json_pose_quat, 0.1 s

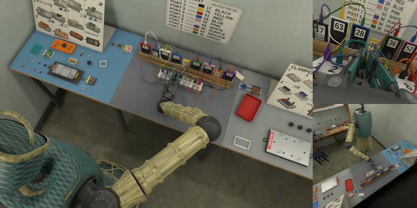R 901 -104 875, 99 16 1, 16 -99 0, 15. Base. Camera 183 -371 2242, 33 19 -93, 51 -86 0
{"arm": {"position": [0.901, -0.104, 0.875], "rotation": [0.059, -0.703, -0.057, -0.707], "gripper": 0.015}, "base": [0.000, 0.000, 0.000]}

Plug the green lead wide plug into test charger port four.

{"arm": {"position": [0.901, -0.104, 0.873], "rotation": [0.060, -0.706, -0.055, -0.704], "gripper": 0.000}}
